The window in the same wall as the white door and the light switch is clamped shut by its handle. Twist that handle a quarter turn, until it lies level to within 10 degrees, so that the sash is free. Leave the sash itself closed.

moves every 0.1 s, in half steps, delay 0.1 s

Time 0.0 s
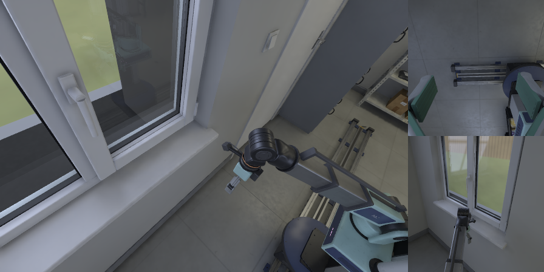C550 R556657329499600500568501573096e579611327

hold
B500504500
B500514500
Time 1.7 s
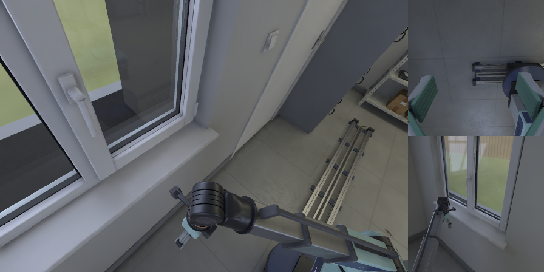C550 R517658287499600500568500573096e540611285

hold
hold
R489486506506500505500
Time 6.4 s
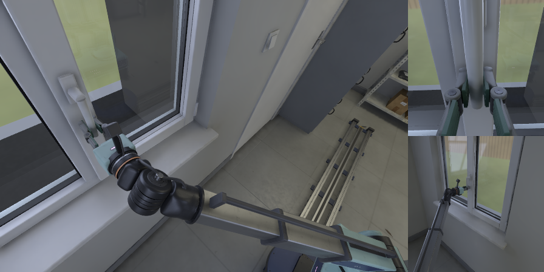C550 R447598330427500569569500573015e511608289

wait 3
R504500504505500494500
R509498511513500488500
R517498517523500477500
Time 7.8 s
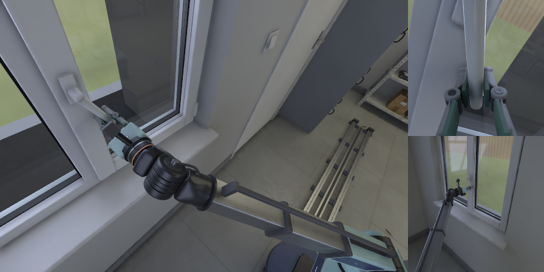C550 R454595337427500568560452564016e517606295

R527468530544502459500
R524464527544500459500
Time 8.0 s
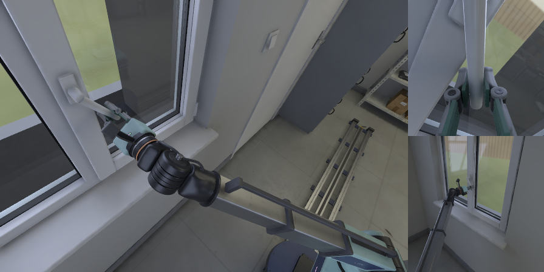C550 R456594339427500569554440558016e519604297

R523462526544500459500
R521458524544500459500
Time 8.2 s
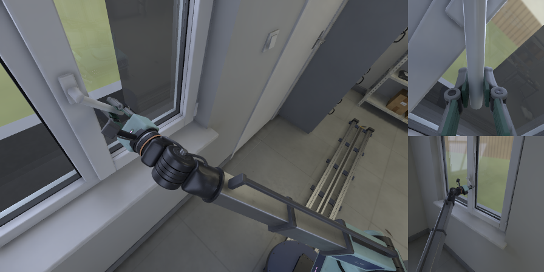C550 R457591341427501568548429551016e521602299

R518456522544502459500
R517454520546502461500
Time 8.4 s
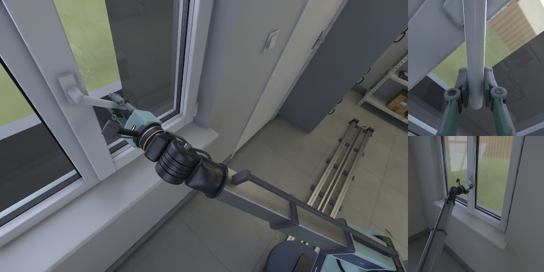C550 R459589343427501568540419544016e523600300

R514454518546500461500
R511452515544500459500
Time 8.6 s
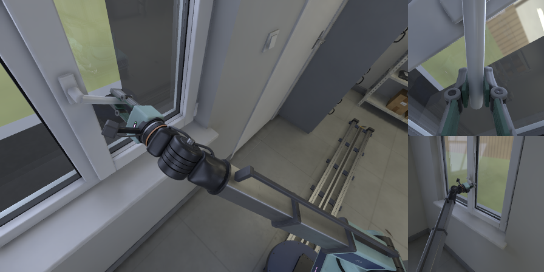C550 R460586344428501569532412534016e523598301

R509452511544500459500
R506450508546500458500
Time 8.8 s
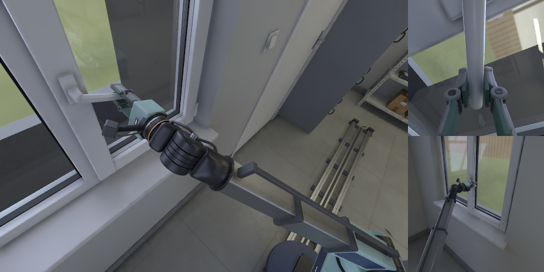C550 R461583345427501569523406525016e524595302

R503450505544500459500
R502456504539500465500
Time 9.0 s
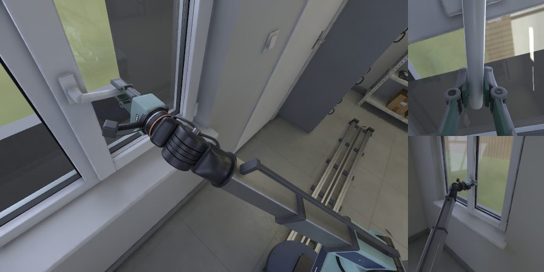C550 R462580346427501569513402515016e525592303

R499460501532500473500
hold
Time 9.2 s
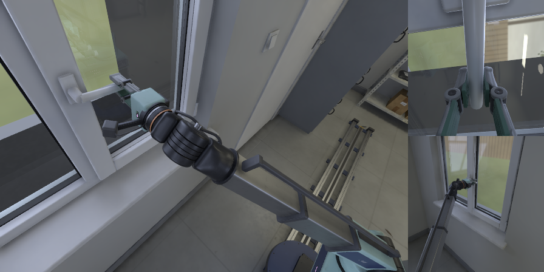C550 R462577346427501569504400506016e525589303

R497480500515500489500
hold
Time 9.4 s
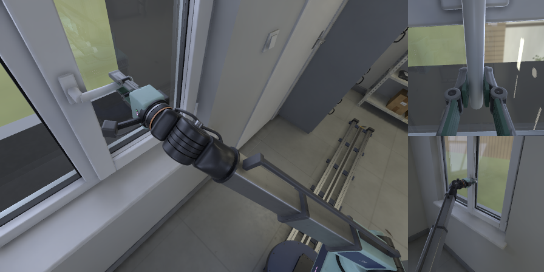C550 R462576346428501569500400501016e525588303

hold
hold
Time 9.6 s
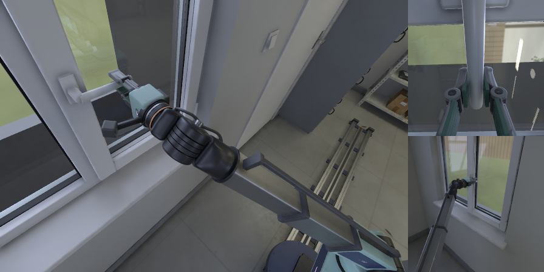C550 R462575346428501569499400500016e525587303

hold
R500496500500500500500
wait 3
R500500500501500499540
hold
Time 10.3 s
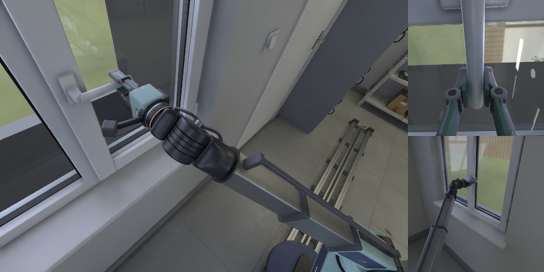C550 R462575346428501569499400500015e525587303

hold
hold
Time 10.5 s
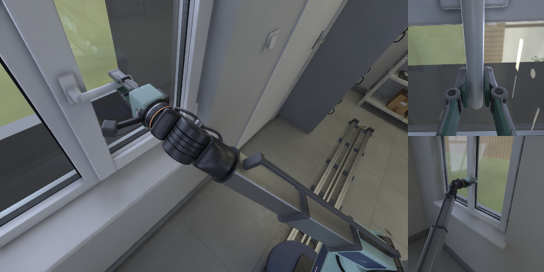C550 R462575346428501569499400500031e525587303

R500502500500500500500
hold
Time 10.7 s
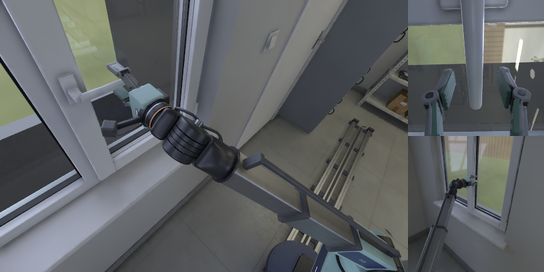C550 R462575346428501569499400500056e525587303

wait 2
R513496485504500498500
R528494472505500497500
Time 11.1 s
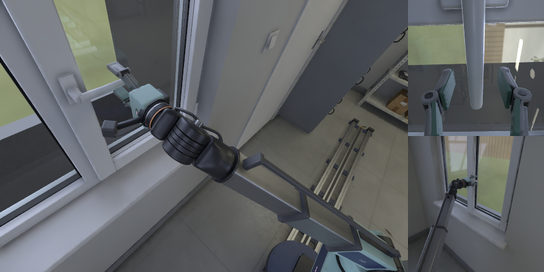C550 R462575346428501569499400500056e525587303

R552494447
R571496429
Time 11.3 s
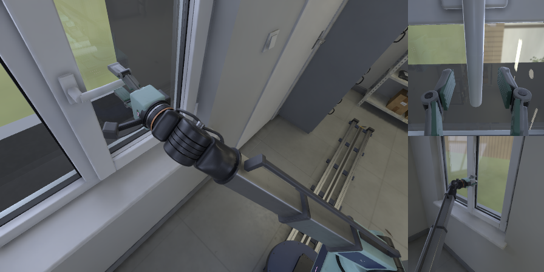C550 R464575345428500569498400498056e526587302

R585500417
R589500416
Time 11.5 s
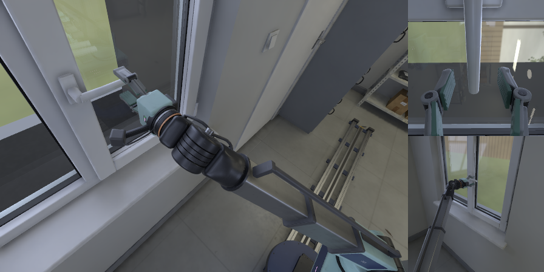C550 R470574338428500569498400497056e534587295

R579500426
R562500440
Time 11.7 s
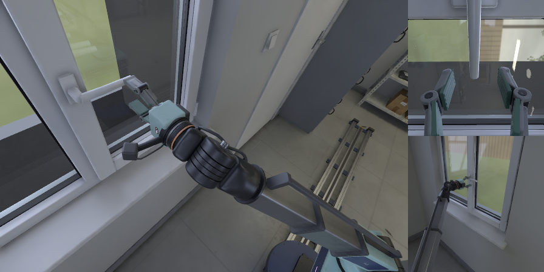C550 R477574332428500569498400497056e541588289

R539502462
hold
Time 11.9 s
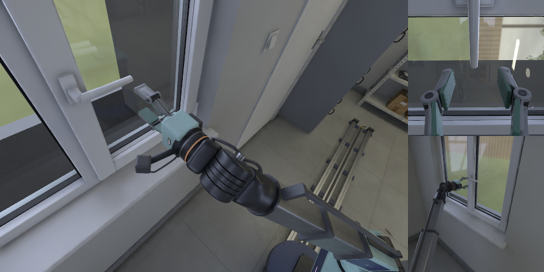C550 R481574328428500569498400497056e543588287

hold
hold
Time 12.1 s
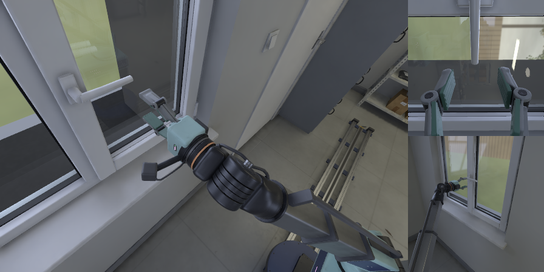C550 R484575326428500569498400497056e546588285

hold
hold
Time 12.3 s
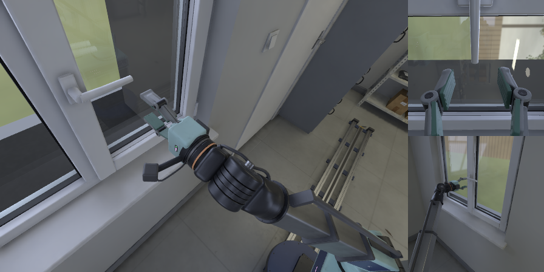C550 R484575326428500569498400497056e546588285

hold
hold
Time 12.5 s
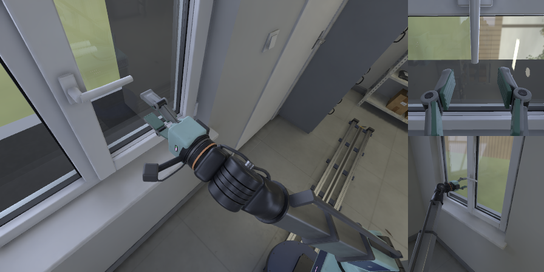C550 R484575326428500569498400497056e546588285

hold
hold
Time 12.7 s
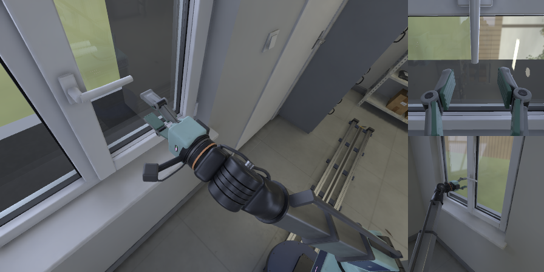C550 R484575326428500569498400497056e546588285

hold
hold
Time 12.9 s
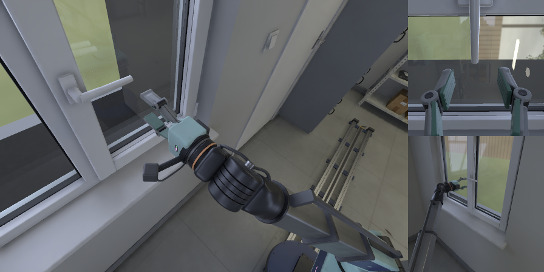C550 R484575326428500569498400497056e546588285

done
